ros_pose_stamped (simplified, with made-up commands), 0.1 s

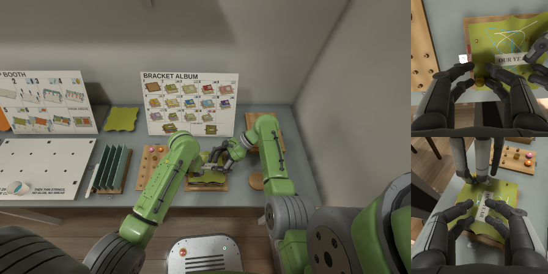R 420 -75 78, -17 68 -71, 97 25 1, 20, tips 19 -18 147, 18 18 147, -18 18 147, -18 -18 147. L 407 25 69, 14 -3 -99, -17 -99 1, 17, tips 18 16 147, 18 -17 147, -18 -17 147, -18 19 146. Base. Head -5 57. Camera 99 -6 780, 54 -5 -84, -9 -100 0
right_pose: {position: {x: 0.4196, y: -0.0749, z: 0.0775}, orientation: {x: -0.564, y: -0.732, z: -0.236, w: 0.300}}
right_gripper: {position: 0.0196}
right_thumb: {thumb_x: 0.0185, thumb_y: -0.0177, thumb_z: 0.1467}
right_index: {index_x: 0.0184, index_y: 0.0179, index_z: 0.1466}
right_middle: {middle_x: -0.0184, middle_y: 0.0181, middle_z: 0.1466}
right_ring: {ring_x: -0.0184, ring_y: -0.0178, ring_z: 0.1465}
left_pose: {position: {x: 0.4068, y: 0.0250, z: 0.0686}, orientation: {x: 0.994, y: -0.086, z: 0.069, w: 0.009}}
left_gripper: {position: 0.0167}
left_thumb: {thumb_x: 0.0184, thumb_y: 0.0159, thumb_z: 0.1470}
left_index: {index_x: 0.0184, index_y: -0.0168, index_z: 0.1468}
left_middle: {middle_x: -0.0184, middle_y: -0.0173, middle_z: 0.1466}
left_ring: {ring_x: -0.0184, ring_y: 0.0187, ring_z: 0.1465}
base: {forward: 0.0000, left: 0.0000, turn_left: 0.000}
head: {pan: -0.088, tilt: 0.994}

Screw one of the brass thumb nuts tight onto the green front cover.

right_pose: {position: {x: 0.4179, y: -0.0750, z: 0.0718}, orientation: {x: -0.564, y: -0.732, z: -0.234, w: 0.302}}
right_gripper: {position: 0.0199}
right_thumb: {thumb_x: 0.0185, thumb_y: -0.0177, thumb_z: 0.1466}
right_index: {index_x: 0.0184, index_y: 0.0184, index_z: 0.1463}
right_middle: {middle_x: -0.0184, middle_y: 0.0208, middle_z: 0.1477}
right_ring: {ring_x: -0.0184, ring_y: -0.0189, ring_z: 0.1475}
left_pose: {position: {x: 0.4073, y: 0.0255, z: 0.0681}, orientation: {x: 0.994, y: -0.080, z: 0.069, w: 0.007}}
left_gripper: {position: 0.0083}
left_thumb: {thumb_x: 0.0184, thumb_y: 0.0109, thumb_z: 0.1440}
left_index: {index_x: 0.0184, index_y: -0.0099, index_z: 0.1438}
left_middle: {middle_x: -0.0184, middle_y: -0.0103, middle_z: 0.1436}
left_ring: {ring_x: -0.0184, ring_y: 0.0117, ring_z: 0.1435}
base: {forward: -0.0001, left: -0.0001, turn_left: 0.000}
